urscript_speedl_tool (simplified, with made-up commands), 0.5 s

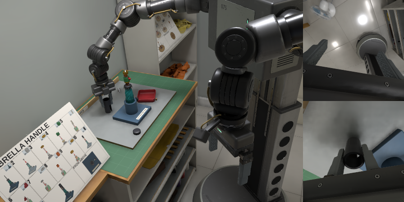R -316 831 1243, 0 100 0, 88 0 47, 37. L 130 521 488, 0 100 0, -38 0 93, 110. Base. Camera 902, -5 56 83, 100 10 0

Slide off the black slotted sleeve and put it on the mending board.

right: speedl(in_tool([-0.001, 0.000, 0.011, 0.00, 0.00, 0.00]), a=5)
right: rq_move(188)
left: speedl(in_tool([0.000, 0.000, 0.000, 0.00, 0.00, 0.00]), a=5)
left: rq_move(0)
set_base([0.000, 0.000, 0.000])
